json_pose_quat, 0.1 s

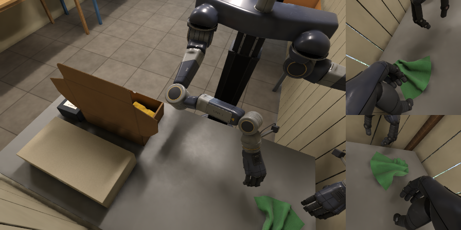R 490 178 901, 0 0 -100, 77 64 0, 38, tips 15 20 125, 21 73 125, 4 73 125, -13 74 122, -28 76 109. L 499 408 898, 0 1 -100, -76 64 1, 38, tips 15 -20 124, 21 -74 125, 4 -74 125, -12 -74 122, -28 -76 110. Base. Camera 858 -24 1642, -55 -21 -81, -40 92 4
{"right": {"position": [0.490, 0.178, 0.901], "rotation": [0.001, -0.423, -0.906, 0.001], "gripper": 0.038, "thumb": [0.015, 0.020, 0.125], "index": [0.021, 0.073, 0.125], "middle": [0.004, 0.073, 0.125], "ring": [-0.013, 0.074, 0.122], "little": [-0.028, 0.076, 0.109]}, "left": {"position": [0.499, 0.408, 0.898], "rotation": [0.000, -0.421, 0.907, 0.003], "gripper": 0.038, "thumb": [0.015, -0.020, 0.124], "index": [0.021, -0.074, 0.125], "middle": [0.004, -0.074, 0.125], "ring": [-0.012, -0.074, 0.122], "little": [-0.028, -0.076, 0.110]}, "base": [0.000, 0.000, 0.000]}

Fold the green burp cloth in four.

{"right": {"position": [0.498, 0.192, 0.891], "rotation": [0.001, -0.411, -0.912, 0.001], "gripper": 0.034, "thumb": [0.015, 0.025, 0.124], "index": [0.021, 0.071, 0.125], "middle": [0.004, 0.072, 0.125], "ring": [-0.013, 0.072, 0.122], "little": [-0.028, 0.074, 0.109]}, "left": {"position": [0.508, 0.409, 0.889], "rotation": [0.000, -0.397, 0.918, 0.003], "gripper": 0.036, "thumb": [0.015, -0.023, 0.123], "index": [0.021, -0.071, 0.125], "middle": [0.004, -0.073, 0.125], "ring": [-0.012, -0.072, 0.122], "little": [-0.028, -0.074, 0.110]}}
